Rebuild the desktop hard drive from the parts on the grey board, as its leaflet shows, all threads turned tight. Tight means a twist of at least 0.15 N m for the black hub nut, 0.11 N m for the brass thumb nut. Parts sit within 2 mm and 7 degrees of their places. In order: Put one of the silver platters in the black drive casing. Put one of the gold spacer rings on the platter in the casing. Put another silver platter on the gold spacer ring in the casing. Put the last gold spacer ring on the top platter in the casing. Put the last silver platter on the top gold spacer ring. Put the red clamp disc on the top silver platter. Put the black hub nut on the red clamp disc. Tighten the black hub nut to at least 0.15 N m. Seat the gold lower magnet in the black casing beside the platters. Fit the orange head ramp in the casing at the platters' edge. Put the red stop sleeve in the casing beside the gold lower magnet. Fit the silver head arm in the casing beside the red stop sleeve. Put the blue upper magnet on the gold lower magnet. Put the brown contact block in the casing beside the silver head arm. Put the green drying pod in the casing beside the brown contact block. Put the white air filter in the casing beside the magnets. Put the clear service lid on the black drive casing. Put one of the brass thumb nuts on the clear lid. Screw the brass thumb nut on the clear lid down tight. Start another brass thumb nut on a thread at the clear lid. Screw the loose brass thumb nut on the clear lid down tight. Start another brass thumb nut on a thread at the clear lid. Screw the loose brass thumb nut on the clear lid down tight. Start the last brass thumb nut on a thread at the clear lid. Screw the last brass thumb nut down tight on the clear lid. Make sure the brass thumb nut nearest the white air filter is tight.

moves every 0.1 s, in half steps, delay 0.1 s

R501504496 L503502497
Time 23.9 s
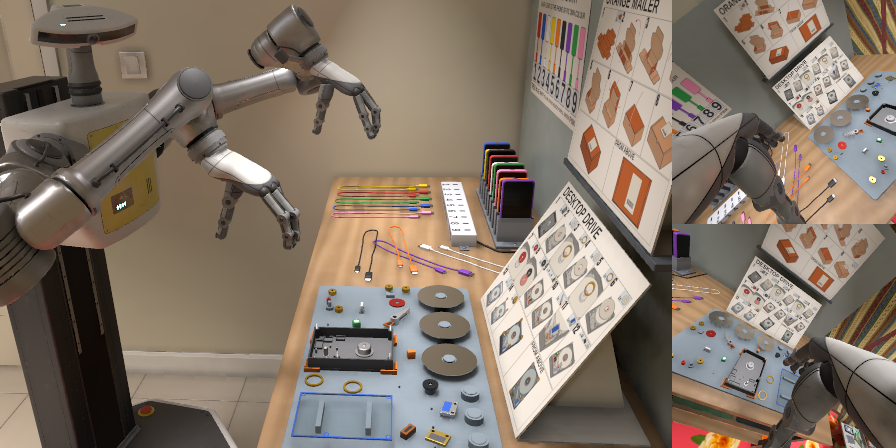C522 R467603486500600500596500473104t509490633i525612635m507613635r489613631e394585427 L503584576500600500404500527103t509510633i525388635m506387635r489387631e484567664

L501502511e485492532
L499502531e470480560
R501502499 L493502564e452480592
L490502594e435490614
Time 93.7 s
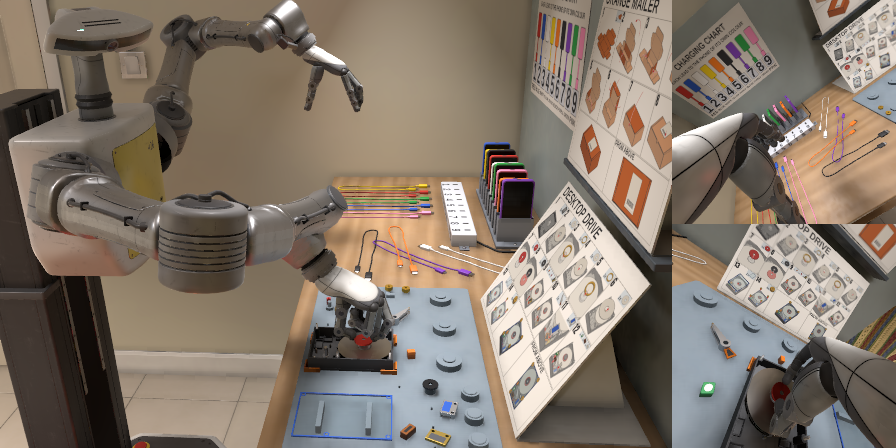C522 R510657489505600499595495471013t516530623i518570624m507548568r489546560e461579416 L497584638500600500400500509103t509510633i525388635m506387635r489387631e399547688

R502502499t500507498
Rt500507498
Rt500507498
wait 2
R503506498
R506508498
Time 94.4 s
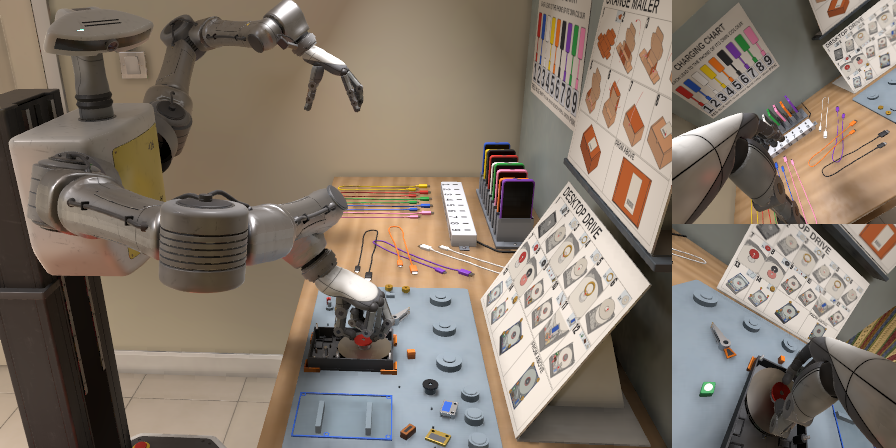C522 R510657489505600498595495471014t516529622i518570624m507549568r489547560e461579417 L497584638500600500400500509103t509510633i525388635m506387635r489387631e399547688

R504512499
R503514498
R500514497
R500512497
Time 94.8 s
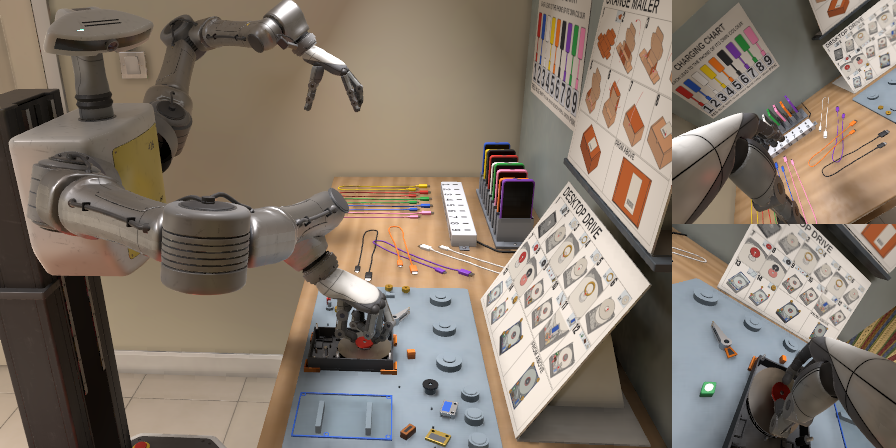C522 R510658490505600498595495471014t516529622i518570624m507549568r489547560e462580417 L497584638500600500400500509103t509510633i525388635m506387635r489387631e399547688

hold
hold
hold
Rt500504499i500496498
Rt500501500i500499500
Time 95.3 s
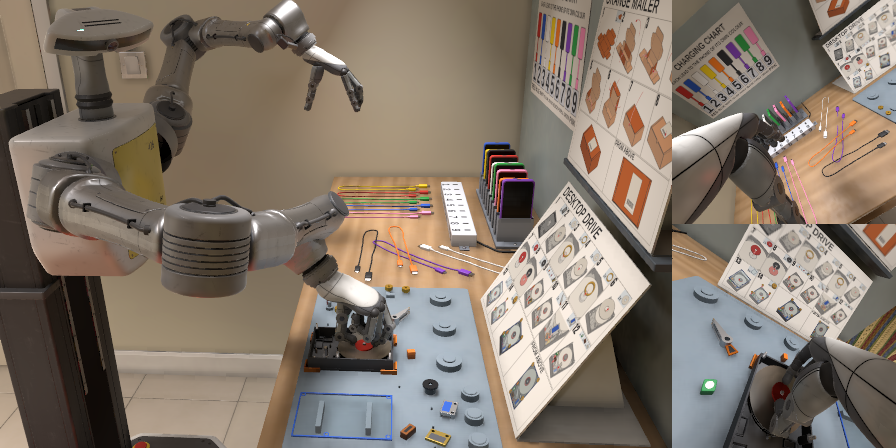C522 R510659490505600498595495471014t516529622i518570624m507549568r489547560e462581417 L497584638500600500400500509103t509510633i525388635m506387635r489387631e399547688

Rt500499500i500501500
hold
Rt500498500i500502500
Rt499497500i499504500m500499505r500498504
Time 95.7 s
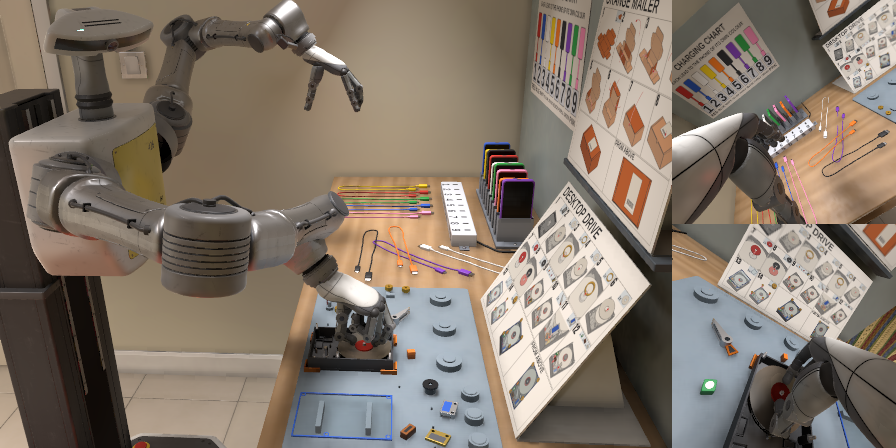C522 R510659490505600498595495471014t516529623i518570624m507549568r489547560e462581417 L497584638500600500400500509103t509510633i525388635m506387635r489387631e399547688

Rt500498500m500499506r500499505
Rm500500506r500499506
Rm500500506r500499506
Rm500499506r500499505
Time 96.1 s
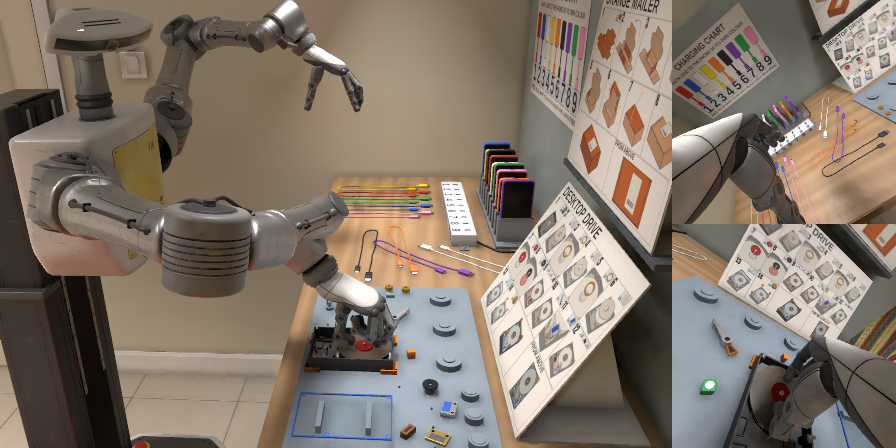C522 R510659490505600498595495471018t516527623i517574624m507548573r489546565e462581417 L497584638500600500400500509103t509510633i525388635m506387635r489387631e399547688

R503500498r500498504
R505494496m500499503
R514486485500492500500
R529480466500482500500r500500501
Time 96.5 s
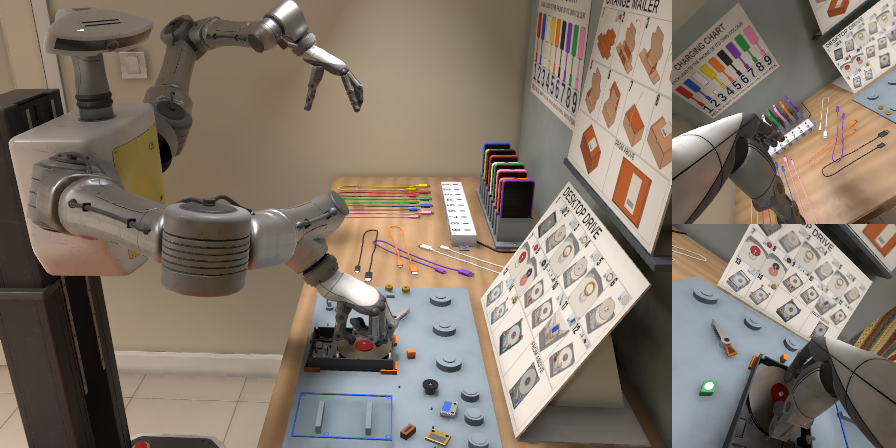C522 R510658489505600498595495471018t516527623i517575624m507547579r489544570e462580417 L497584638500600500400500509103t509510633i525388635m506387635r489387631e399547688

R552480439502466499500
R576486411503452500500
R586494395503442500500
R590500393503440500500
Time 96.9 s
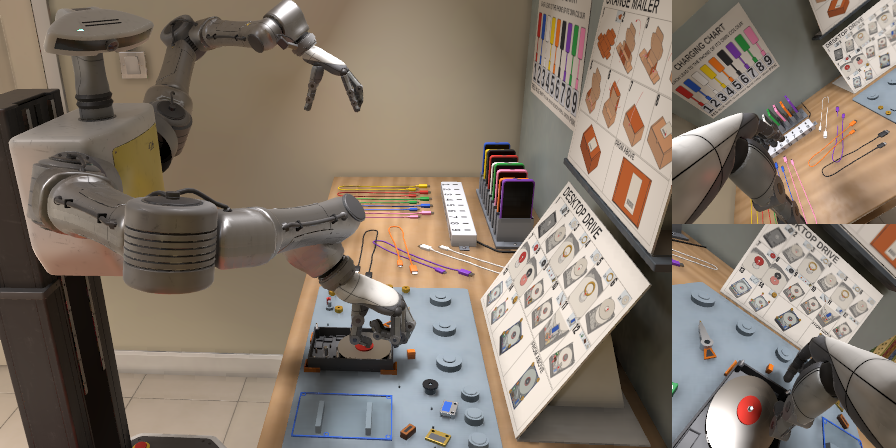C522 R519655479505600499600495492018t516527623i517575624m507547580r489544571e452575408 L496584638500600500400500509103t509510633i525388635m506387635r489387631e399547688

R579502408503450498500e475494484
R560502433502466496500e490500493
R536504458502480496500e495504496
R516506481
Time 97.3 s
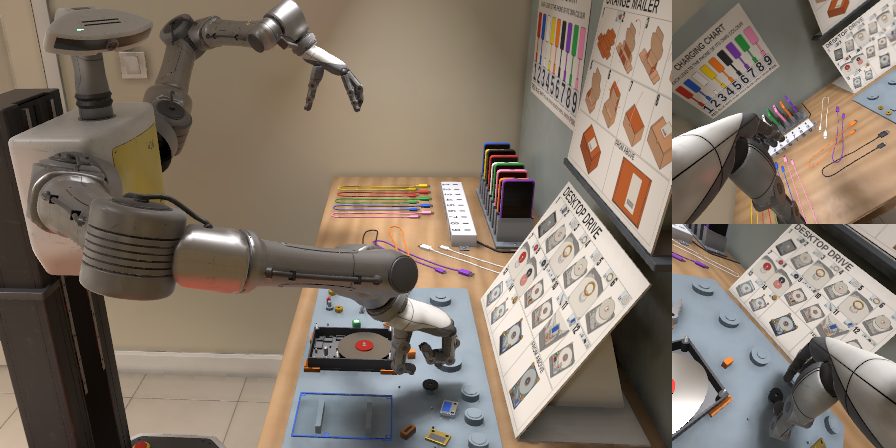C522 R534654461504600501596496526018t516527623i517575624m507547580r489544571e445574404 L497584638500600500400500509103t509510633i525388635m506387635r489387631e399546688

hold
hold
hold
hold
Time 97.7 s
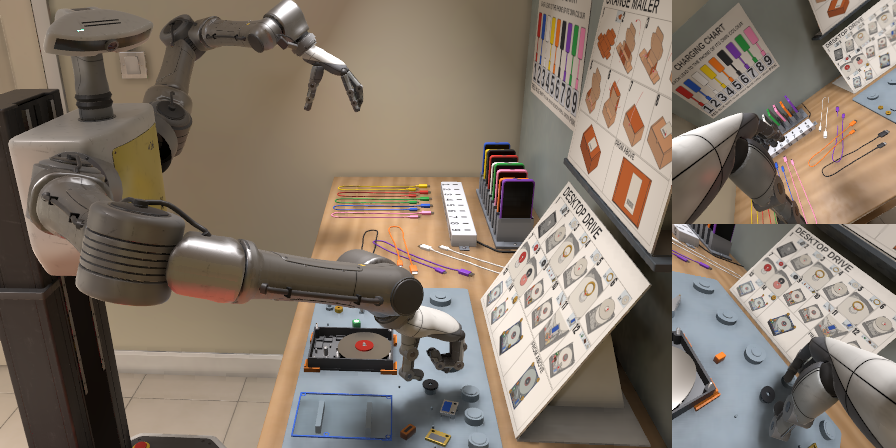C522 R536654459505600502595494530018t516527623i517575624m507547580r489544571e445575403 L497584638500600500400500509103t509510633i525388635m506387635r489387631e399547688

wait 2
R503506500t500502499i500497499
R502512503t500505499i501494498m500500499r500500498
R500518507t500502499i500498499m500501500r500499500
R500522507t500501500r500500501
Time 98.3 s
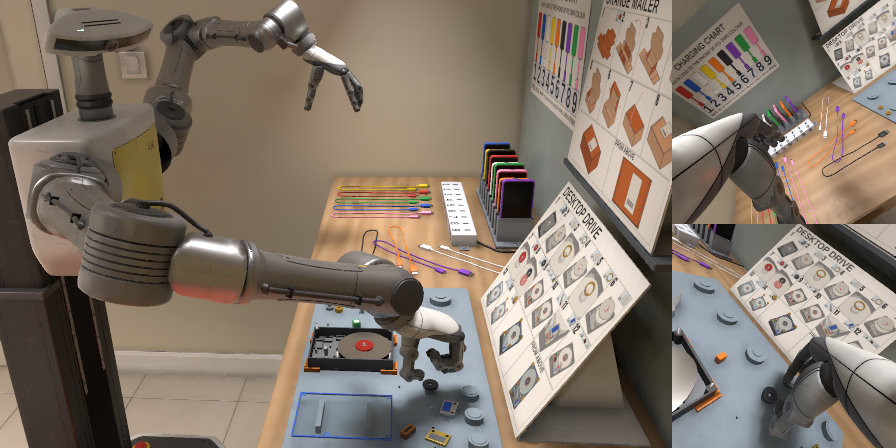C522 R536655460505600502595494530015t516528622i518572623m507547580r489544571e445575404 L497584638500600500400500509103t509510633i525388635m506387635r489387631e399547688

R500526507i500502501m500500501r500500501
R501526504t500499501
R503522500
R503518498
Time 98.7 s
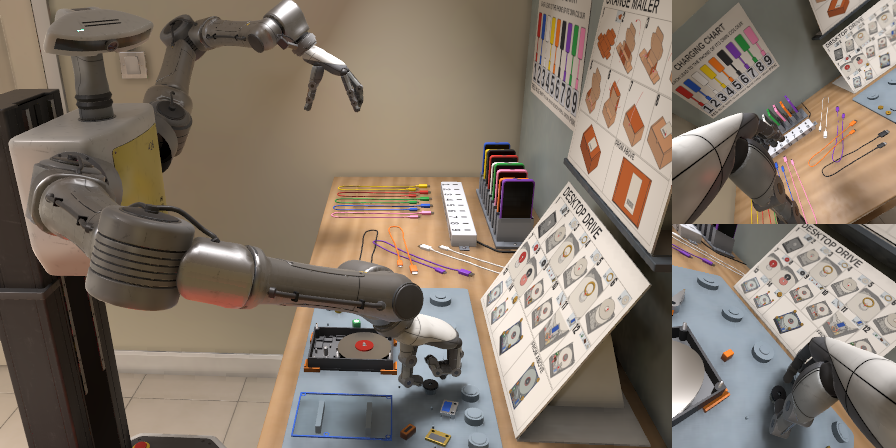C522 R536660462505600502595494530015t516529622i518573624m507547580r489543571e447577404 L497584638500600500400500509103t509510633i525388635m506387635r489387631e399547688

hold
hold
hold
Rt501502500i500498500
Rt501506500i500495500
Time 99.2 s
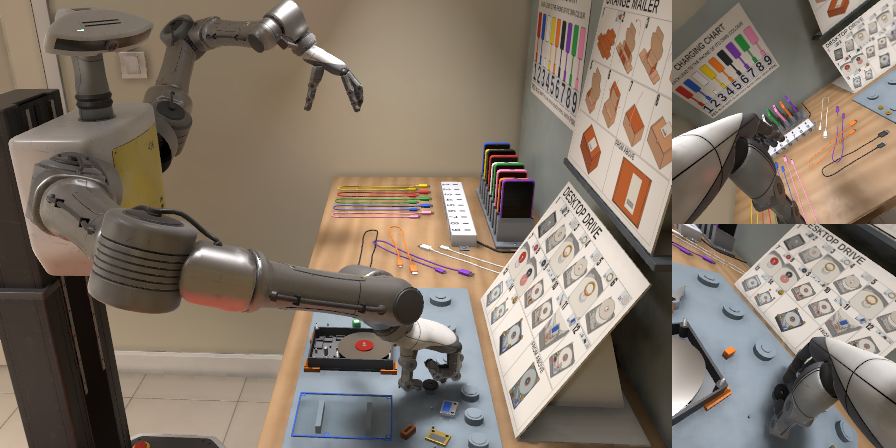C522 R536661462505600502595494530015t516528623i518573624m507547580r489543571e447578405 L497584638500600500400500509103t509510633i525388635m506387635r489387631e399547688

Ri500495500
Rt501506500i501495500
Rt501506500i501495500
Rt501502500i501495500
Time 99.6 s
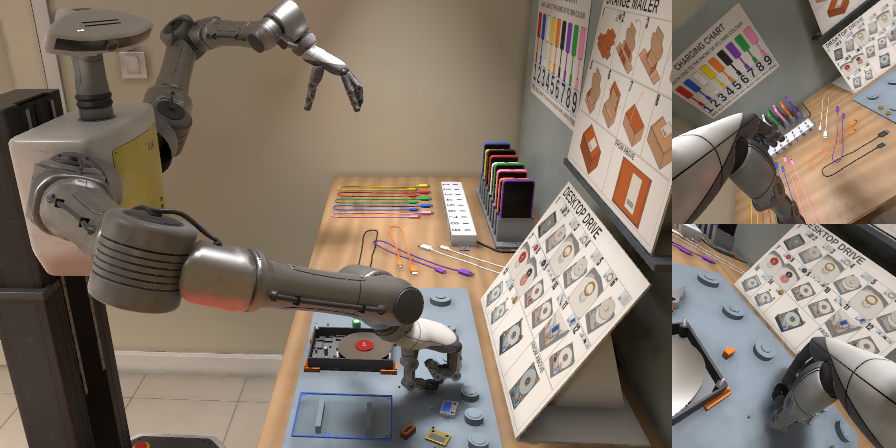C522 R536661462505600502595494530007t517534623i518568624m507547580r489543571e447578405 L497584638500600500400500509103t509510633i525388635m506387635r489387631e399547688

Rt500504498i500496498m500500499r500500499
Rt500505497i500495497m500500497r500500497
Rt501508498i501493497
R502500496t501509498m500500497r500500497
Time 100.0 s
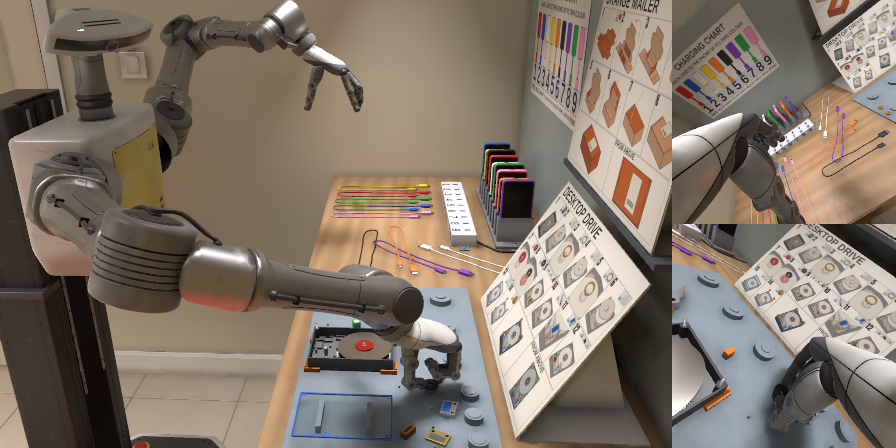C522 R536661462505600502595494530006t517534622i518567624m507547579r489544570e447578405 L497584638500600500400500509103t509510633i525388635m506387635r489387631e399547688

R502496496i501492497m500500497r500500497
R502488499t501510497i501490496m500500497r500500497
R498482501t501510496m500500497r500501497
R490474513500496500500t501511496i502489495m500500497
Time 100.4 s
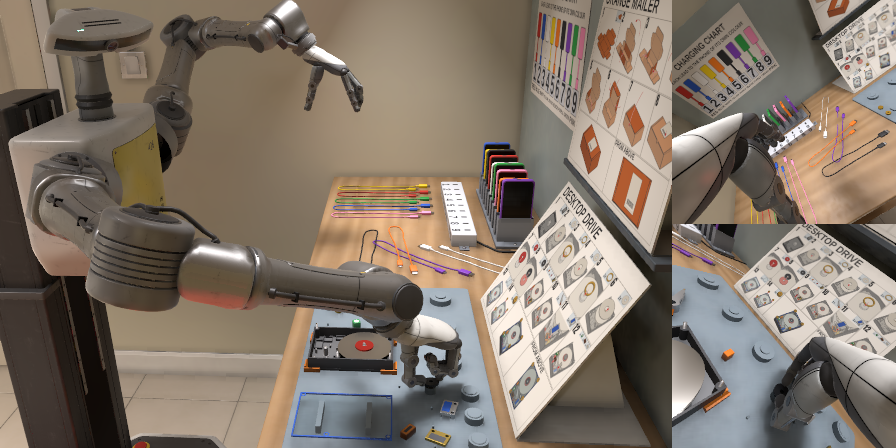C522 R536659462505600502595494530006t517535623i518568625m507547575r489544566e447577404 L497584638500600500400500509103t509510633i525388635m506387635r489387631e399547688

R473472528500492500500t501512496i502488495m500500497r500501498
R454476549500488500500t501512496i502487494m500501497r500501498
R441484564501486502500t501513496i502486494r500501497
R431494574501482502500t502514495i503486493m500501498
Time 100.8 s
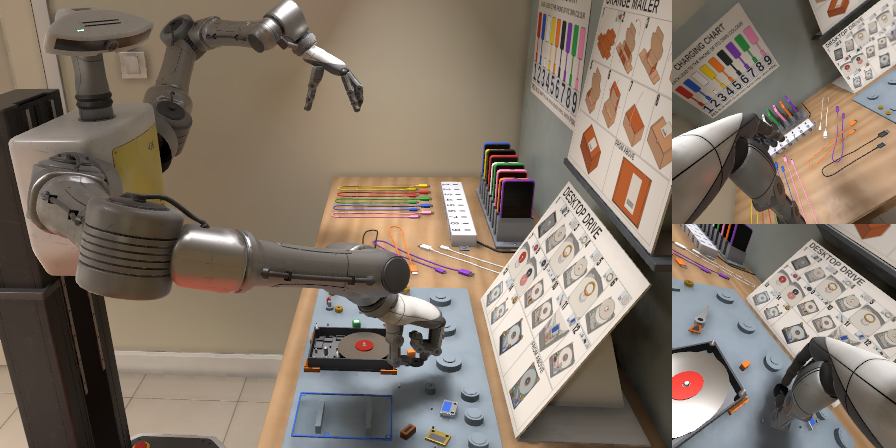C522 R528653470506600502593494535006t517535623i518568625m507547571r489545563e445574404 L497584638500600500400500509103t509510633i525388635m506387635r489387631e399547688

R429502576501482502500t502514495m500501498r500501498
R434512572501484502500t502514495m500501498
R446518561501486502500t501514495e518500511
R464522539501490502500t502514495m500500499e520502513
